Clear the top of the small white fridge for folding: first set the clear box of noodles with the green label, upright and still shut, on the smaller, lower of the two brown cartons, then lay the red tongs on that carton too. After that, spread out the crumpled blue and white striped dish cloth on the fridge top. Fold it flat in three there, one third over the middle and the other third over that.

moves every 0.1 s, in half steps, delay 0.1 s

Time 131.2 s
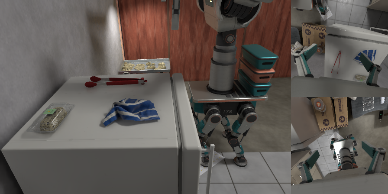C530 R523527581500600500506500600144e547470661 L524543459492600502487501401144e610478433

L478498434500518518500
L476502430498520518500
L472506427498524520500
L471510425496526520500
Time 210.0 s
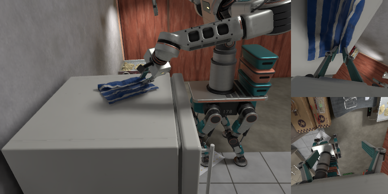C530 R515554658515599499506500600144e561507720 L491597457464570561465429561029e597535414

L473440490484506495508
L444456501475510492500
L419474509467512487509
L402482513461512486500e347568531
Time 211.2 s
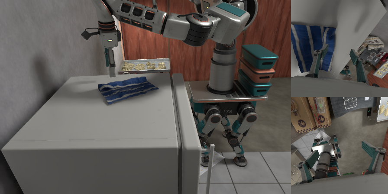C530 R515554658515599499506500600144e561507720 L452583461491598517471482594084e540545437

L431486512469510491500
L459492506478506496500
L480496502
hold
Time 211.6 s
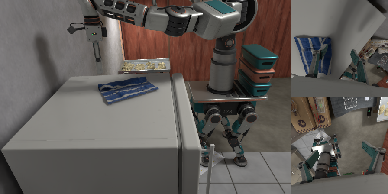C530 R515554658515599499506500600144e561507720 L441581463497600501476499597085e524538455

hold
hold
L500500500
L503502494506498503495
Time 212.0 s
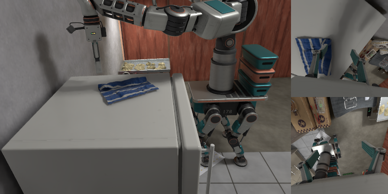C530 R515554658515599499506500600144e561507720 L440581463497600499476500597085e524538457

L507502487514496505500
L512506475523494508489
L517508465533494511500
L522510458541492512491
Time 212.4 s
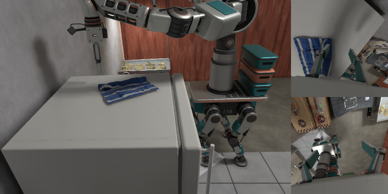C530 R515554658515599499506500600144e561507720 L442581460493600507474491596072e526539453

L524510452545490514500
L524508452547490514492
L524508452547490516500
L524508452547490514491
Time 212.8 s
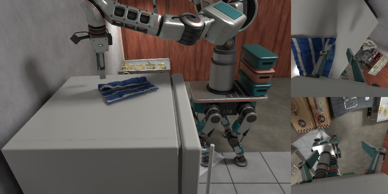C530 R515554658515599499506500600144e561507720 L446583453485594531471466589054e535544442

L524508452547490514500
L524508452547490514491
L522508452547490516500
L520506458543490514494
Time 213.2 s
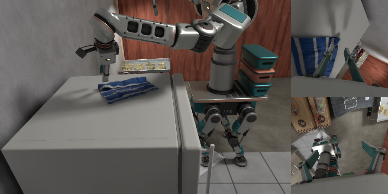C530 R515554658515599499506500600144e561507720 L450584445475581553470441575036e544550435

L515506467539492514500
L510512481529494511500
L507530487518496506500
L503544494e508516499
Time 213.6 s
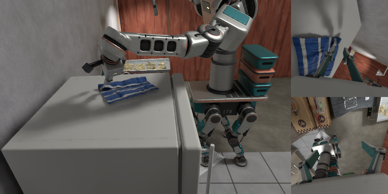C530 R515554658515599499506500600144e561507720 L452586440467566568472425560030e549554431

L498550504e504516500
L495544514e502514502
L492528519
L490512523
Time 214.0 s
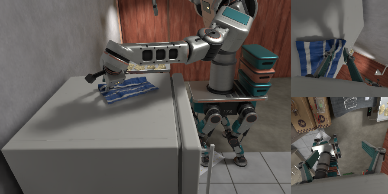C530 R515554658515599499506500600144e561507720 L452593440466564569472423558030e550557431

L488504525
L488504525
L486504525
L490504519500500500488
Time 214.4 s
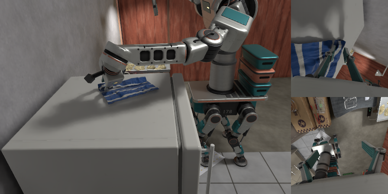C530 R515554658515599499506500600144e561507720 L450594444466564569472423558030e550558432

L495508510
L500512500500500500480
L503514494
L503514492500500500495
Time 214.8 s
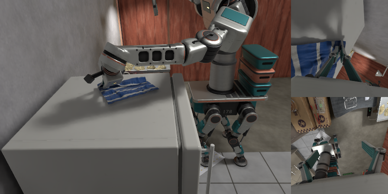C530 R515554658515599499506500600144e561507720 L449596446466564569472423558009e549559433

L503512494
L502510496
hold
hold
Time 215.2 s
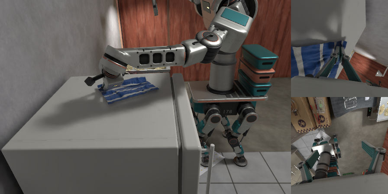C530 R515554658515599499506500600144e561507720 L449598445466564569472423558002e549560433

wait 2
L505490488
L512482477
L517478465
L520484460
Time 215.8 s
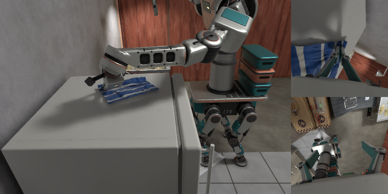C530 R515554658515599499506500600144e561507720 L450597443466564569472423558002e549559432

L520496458
L520506460
L517518465e496510504
L512522473500500500510e493518509
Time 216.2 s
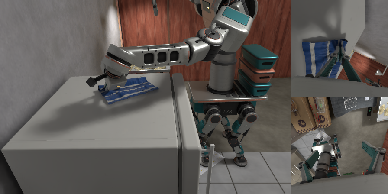C530 R515554658515599499506500600144e561507720 L454595437466564569472423558002e550557432

L507522485
L503512494
hold
L502500498500500500514
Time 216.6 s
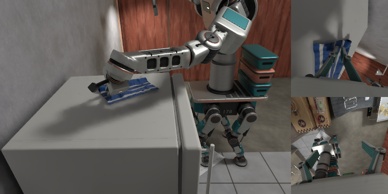C530 R515554658515599499506500600144e561507720 L455598433466564569472423557011e549560433

L507484487
L514468473498500500512
L522444474494498499500
L527432484486498497516
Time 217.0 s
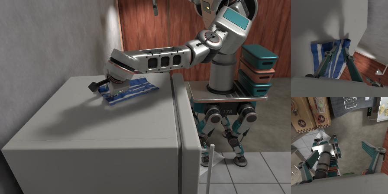C530 R515554658515599499506500600144e561507720 L456596432466564569472423558035e549559432

L528438499476494494500
L525454508467492491519
L527464516461490490500
L528462523457492490519
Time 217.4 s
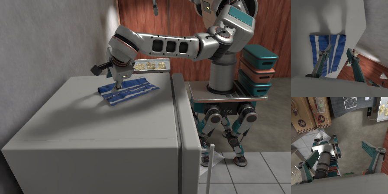C530 R515554658515599499506500600144e561507720 L460586430466573560468431565066e557555427

L530460525457490490500
L530458527457490490519
L530458527457490490500
L530458527457492490519
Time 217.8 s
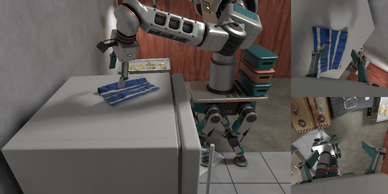C530 R515554658515599499506500600144e561507720 L465580434468587537460452578098e565550422

L532456525457490490500
L532456525457490490519
L530456525457490488500
L528458525459490488511
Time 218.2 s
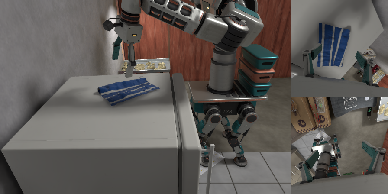C530 R515554658515599499506500600144e561507720 L470573438471595512453475585129e565546422

L524464520465492491500
L519470516472494494500
L511482509482496496500
hold
